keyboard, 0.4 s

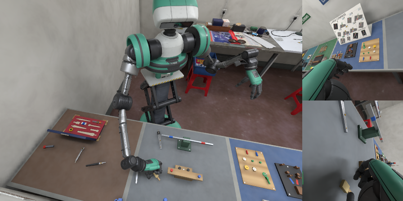R 45 853 201, 31 86 -41, 79 0 61, 17, tips 17 24 106, 17 70 108, 6 43 74, -10 40 66, -22 39 60. L 595 573 601, 0 100 -1, -40 1 92, 96, tips 15 12 123, 21 -106 124, 4 -106 125, -13 -107 122, -28 -104 102. Base. Camera 1659, 2 74 67, 100 -2 0

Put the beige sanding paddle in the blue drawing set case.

R> d6 f14 s6
